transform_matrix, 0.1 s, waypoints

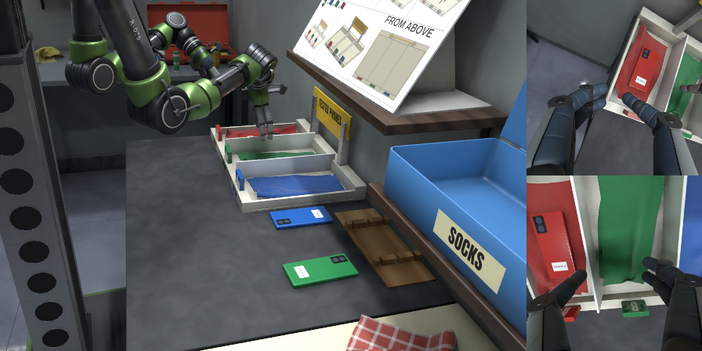R 514 100 105, 15 -1 -99, -10 -99 0, 78, tips 0 -48 146, 12 47 146, -12 47 147. L 444 331 164, 49 -5 -87, 20 -96 17, 21, tips 0 20 145, 12 -18 146, -12 -18 146. Base. Camera 72 -1087 625, 31 82 -47, 94 -34 3
right matrix: 0.983 -0.105 0.149 0.514 -0.104 -0.995 -0.013 0.100 0.150 -0.003 -0.989 0.105; gripper: 0.078; thumb: 0.000 -0.048 0.146; index: 0.012 0.047 0.146; middle: -0.012 0.047 0.147
left matrix: 0.847 0.203 0.491 0.444 0.259 -0.965 -0.048 0.331 0.464 0.168 -0.870 0.164; gripper: 0.021; thumb: 0.000 0.020 0.145; index: 0.012 -0.018 0.146; middle: -0.012 -0.018 0.146
base: 0.000 0.000 0.000

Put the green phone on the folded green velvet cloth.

right matrix: 0.987 -0.105 0.122 0.502 -0.104 -0.994 -0.014 0.063 0.123 0.001 -0.992 0.104; index: 0.012 0.046 0.146; middle: -0.012 0.046 0.147
left matrix: 0.852 0.192 0.487 0.444 0.248 -0.967 -0.053 0.331 0.460 0.166 -0.872 0.164; middle: -0.012 -0.019 0.147
